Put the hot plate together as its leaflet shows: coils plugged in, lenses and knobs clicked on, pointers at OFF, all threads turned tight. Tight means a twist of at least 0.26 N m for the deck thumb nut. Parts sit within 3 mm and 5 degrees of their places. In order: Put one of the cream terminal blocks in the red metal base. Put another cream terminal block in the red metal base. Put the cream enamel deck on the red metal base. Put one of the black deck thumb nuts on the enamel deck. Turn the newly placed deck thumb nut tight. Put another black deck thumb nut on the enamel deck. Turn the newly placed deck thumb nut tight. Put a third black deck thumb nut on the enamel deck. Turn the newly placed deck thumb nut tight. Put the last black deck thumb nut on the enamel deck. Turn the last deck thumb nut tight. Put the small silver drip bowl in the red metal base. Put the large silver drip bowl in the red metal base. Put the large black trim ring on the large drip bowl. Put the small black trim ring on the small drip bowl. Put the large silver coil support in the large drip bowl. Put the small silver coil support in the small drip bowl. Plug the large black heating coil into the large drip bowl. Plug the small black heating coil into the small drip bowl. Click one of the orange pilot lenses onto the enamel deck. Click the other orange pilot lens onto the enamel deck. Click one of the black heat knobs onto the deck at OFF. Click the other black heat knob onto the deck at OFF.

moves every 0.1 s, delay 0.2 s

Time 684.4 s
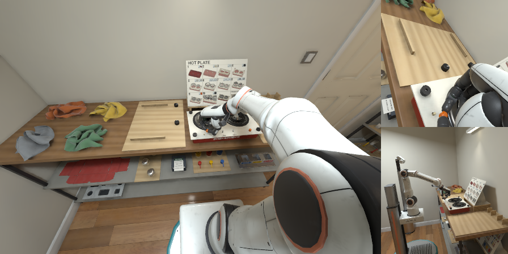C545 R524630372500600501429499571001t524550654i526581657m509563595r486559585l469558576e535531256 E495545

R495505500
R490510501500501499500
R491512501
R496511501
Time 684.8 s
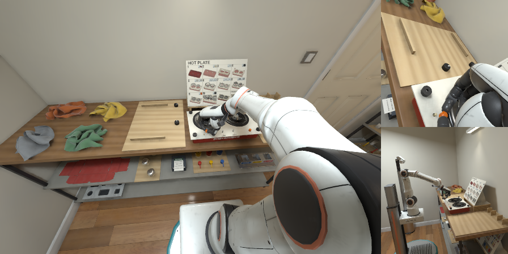C545 R521633373501600500430501571001t524550654i526581657m509563595r486559585l469558576e535531257 E495545

R499508500
R500504500
hold
R500501499
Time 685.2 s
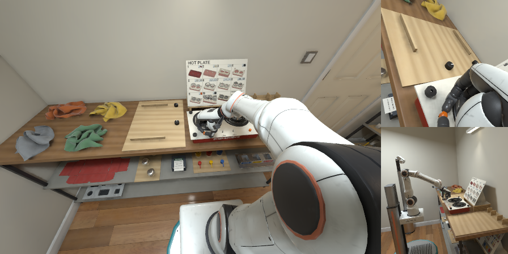C545 R520636373501600500430501571001t524550654i526581657m509563595r486559585l469558576e535531259 E495545

hold
R501500499
R501501499
R501501500
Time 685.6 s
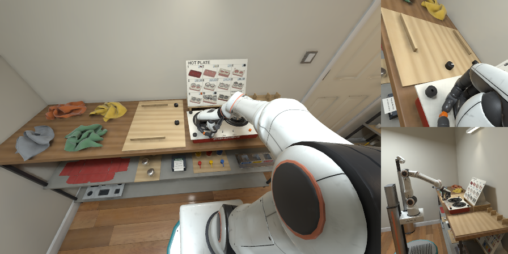C545 R520637373501600500430501571001t524550654i526581657m509563595r486559585l469558576e535531259 E495545

R501502500
hold
R500501499
hold
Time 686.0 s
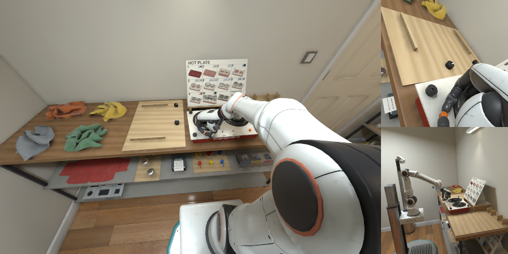C545 R520637373501600500430501571001t524550654i526581657m509563595r486559585l469558576e535531259 E495545

hold
hold
Rt500506498i501494497r500501499
Rt501511496i502490495m500500499
Rt502513494i503487493m500501497r500501497l501500498
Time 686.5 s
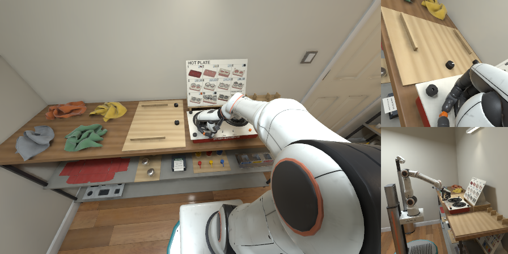C545 R520638373501600500430501571001t524550654i526581657m509563595r486559585l469558576e535531259 E495545

Rm500501497r500501497l500501497
R500502500t502513494i502487493m500501497r500501497l500501497
R500505500m500500498r500502497
R500507499m500500498
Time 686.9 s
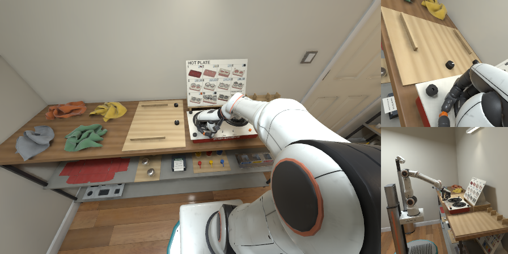C545 R520638373501600500430501571000t524551654i527580657m509564592r486560582l469559574e535531259 E495545

R501508499
hold
hold
R501500499
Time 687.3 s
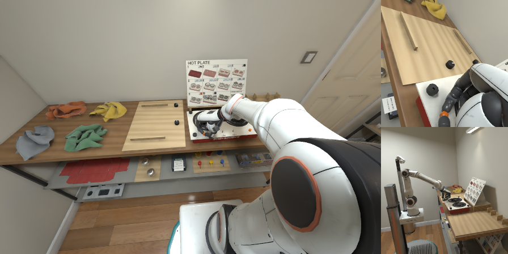C545 R520639373501600501430500571000t524551653i526580656m509564589r486561580l469559573e535531260 E495545

R501495499
R500495499
hold
hold
